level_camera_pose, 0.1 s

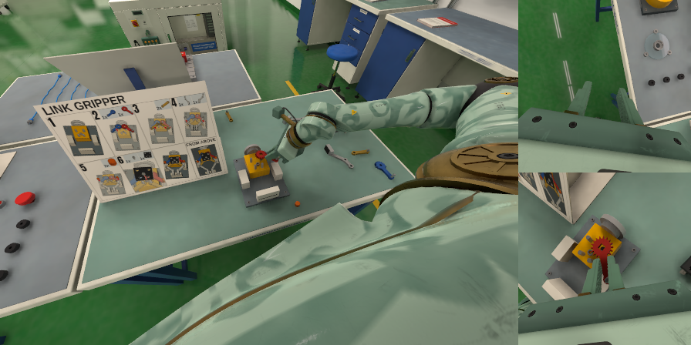R 37 442 364, -51 83 21, 39 1 92, 12. L -623 297 -196, -45 89 6, 11 -1 99, 44. Base. Camera 528, 0 83 55, 100 0 0
R509611341449583521539501592012 L344574201455589506511499599044 B500500500

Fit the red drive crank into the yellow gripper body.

R509611341449583521539501592000
